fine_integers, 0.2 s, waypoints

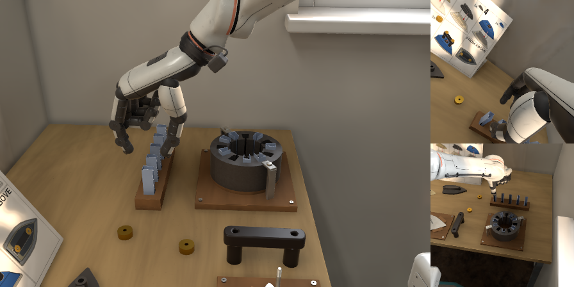R 616 -338 127, 7 -1 -100, 99 -12 7, 29, tips 22 32 176, 22 102 178, 9 62 105, -14 57 94, -30 56 85. Base. Camera 551 370 518, -8 -87 -48, -100 8 1
61562,-33849,12663,23113,20481,738,2871,2175,3195,17609,2200,10236,17769,874,6156,10526,-1428,5712,9391,-2993,5582,8458,0,0,0

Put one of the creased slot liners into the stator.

61758,-33324,11037,23108,20486,735,2484,2078,3405,17609,2142,9880,17770,840,6170,10503,-1437,5721,9410,-3011,5577,8396,4,7,-1
